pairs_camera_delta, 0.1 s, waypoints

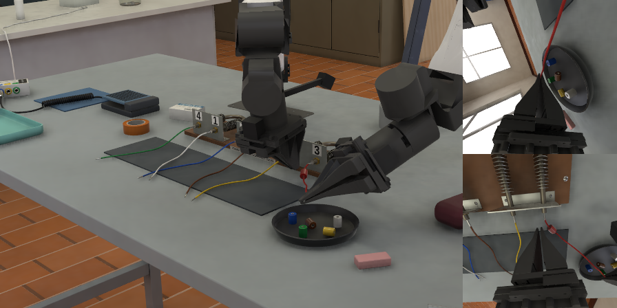R 103 14 1269, 16 89 42, 74 17 -65, 4. L 108 63 1097, -82 54 -17, 54 84 7, 1. Camera 1293, -4 -94 -33

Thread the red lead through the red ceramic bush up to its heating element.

R: position x=+6 y=-4 z=+4 rotation rx=-0.6 ry=-7.3 rz=-1.8 | L: position x=+0 y=+0 z=-1 rotation rx=+0.4 ry=-0.8 rz=-0.2 grip=-1
